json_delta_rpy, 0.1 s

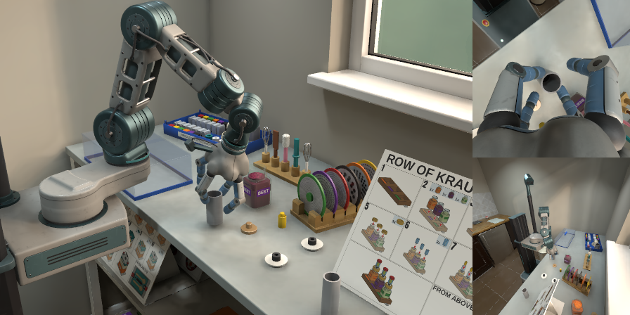R 378 -120 88, -6 41 -91, 99 16 0, 37, tips 0 -29 158, 51 0 158, 0 28 159, -51 0 158. Base. Camera -302 -1128 701, 55 74 -39, 80 -60 -1

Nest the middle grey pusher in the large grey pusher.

{"arm": {"position": {"x": 7.8, "y": 8.2, "z": 11.9}, "rotation": {"roll": -0.1, "pitch": 0.0, "yaw": -2.0}, "grip": 0.14}}
